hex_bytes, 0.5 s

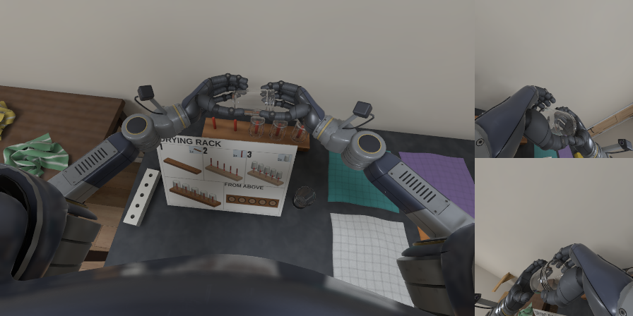R 68 399 342, -99 6 10, 10 0 100, 55, tips 15 11 124, 21 80 125, 4 81 125, -12 74 121, -28 76 109. L 7 388 347, 100 0 -10, -10 0 -100, 72, tips 15 -3 124, 21 -90 125, 4 -90 125, -13 -91 121, -28 -93 108. Base. Head 6 64. Camera 800, 0 90 43, 100 0 0

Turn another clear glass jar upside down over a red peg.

8008008008008008009617F38087FF80080080080080080080080080080080080078C7F380581288780440F800800800800800800800800800800800800800800800800800800800800
